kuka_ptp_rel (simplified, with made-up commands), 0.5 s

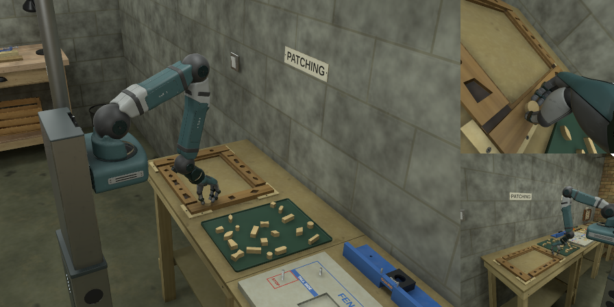R joints -10 64 132 -52 0, 422 81 40, -1 0 -100, 98 18 -1, 25, tips 16 25 124, 22 65 125, 4 65 125. Torso joints 862. Base. Camera -255 -1377 1073, 42 78 -46, 88 -47 0

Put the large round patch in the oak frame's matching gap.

GRIP(43.4)
SET_thumb({thumb_x -0.2, thumb_y -11.1, thumb_z 0.2})
SET_index({index_x 0.1, index_y 13.0, index_z -0.2})
SET_middle({middle_x -0.1, middle_y 12.1, middle_z 0.8})
